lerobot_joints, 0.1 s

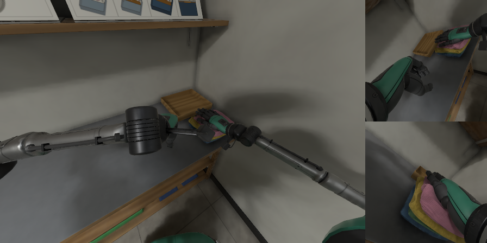R joints 20 58 -30 109 43 -20 13, 562 -208 830, 44 24 -86, 77 39 50, 29, tips 55 104 75, 27 143 97, 4 153 102, -18 145 98, -40 123 85. L joints 83 31 -78 132 38 -94 80, 412 -24 961, 13 -6 -99, -97 22 -14, 27, tips 15 -26 124, 21 -68 126, 4 -68 125, -12 -68 121, -28 -70 109. Torso joints 225. Base. Head -9 34. Camera 151 -13 1281, 72 -12 -68, -15 -99 2
{"right_j1.pos": 20.0, "right_j2.pos": 57.5, "right_j3.pos": -29.9, "right_j4.pos": 108.8, "right_j5.pos": 43.2, "right_j6.pos": -20.1, "right_j7.pos": 13.4, "right_grip.pos": 31, "right_thumb_x.pos": 55.4, "right_thumb_y.pos": 103.9, "right_thumb_z.pos": 74.6, "right_index_x.pos": 27.0, "right_index_y.pos": 143.5, "right_index_z.pos": 96.8, "right_middle_x.pos": 4.2, "right_middle_y.pos": 153.2, "right_middle_z.pos": 102.2, "right_ring_x.pos": -17.8, "right_ring_y.pos": 145.0, "right_ring_z.pos": 97.7, "right_little_x.pos": -39.9, "right_little_y.pos": 122.7, "right_little_z.pos": 84.8, "left_j1.pos": 83.0, "left_j2.pos": 31.1, "left_j3.pos": -78.0, "left_j4.pos": 131.8, "left_j5.pos": 38.1, "left_j6.pos": -94.0, "left_j7.pos": 79.6, "left_grip.pos": 28, "left_thumb_x.pos": 15.1, "left_thumb_y.pos": -25.9, "left_thumb_z.pos": 124.4, "left_index_x.pos": 20.8, "left_index_y.pos": -67.7, "left_index_z.pos": 125.7, "left_middle_x.pos": 4.4, "left_middle_y.pos": -68.2, "left_middle_z.pos": 125.3, "left_ring_x.pos": -12.2, "left_ring_y.pos": -68.5, "left_ring_z.pos": 121.5, "left_little_x.pos": -27.8, "left_little_y.pos": -70.2, "left_little_z.pos": 109.4, "t1.pos": 225.4, "forward.pos": 0.0, "left.pos": 0.0, "turn_left.pos": 0.0, "pan.pos": -8.6, "tilt.pos": 34.4}

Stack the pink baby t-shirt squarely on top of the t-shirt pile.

{"right_j1.pos": 20.4, "right_j2.pos": 56.2, "right_j3.pos": -30.8, "right_j4.pos": 107.3, "right_j5.pos": 42.7, "right_j6.pos": -19.5, "right_j7.pos": 12.7, "right_grip.pos": 31, "right_thumb_x.pos": 55.7, "right_thumb_y.pos": 104.2, "right_thumb_z.pos": 74.9, "right_index_x.pos": 27.1, "right_index_y.pos": 143.6, "right_index_z.pos": 96.6, "right_middle_x.pos": 4.1, "right_middle_y.pos": 153.3, "right_middle_z.pos": 102.1, "right_ring_x.pos": -17.7, "right_ring_y.pos": 145.0, "right_ring_z.pos": 97.2, "right_little_x.pos": -39.8, "right_little_y.pos": 122.7, "right_little_z.pos": 84.8, "left_j1.pos": 83.0, "left_j2.pos": 31.1, "left_j3.pos": -78.0, "left_j4.pos": 131.8, "left_j5.pos": 38.1, "left_j6.pos": -93.9, "left_j7.pos": 79.6, "left_grip.pos": 28, "left_thumb_x.pos": 15.0, "left_thumb_y.pos": -25.0, "left_thumb_z.pos": 124.2, "left_index_x.pos": 20.7, "left_index_y.pos": -68.0, "left_index_z.pos": 125.6, "left_middle_x.pos": 4.4, "left_middle_y.pos": -68.2, "left_middle_z.pos": 125.3, "left_ring_x.pos": -12.5, "left_ring_y.pos": -68.6, "left_ring_z.pos": 121.8, "left_little_x.pos": -27.2, "left_little_y.pos": -70.2, "left_little_z.pos": 109.7, "t1.pos": 225.4, "forward.pos": 0.0, "left.pos": 0.0, "turn_left.pos": 0.0, "pan.pos": -8.8, "tilt.pos": 34.4}
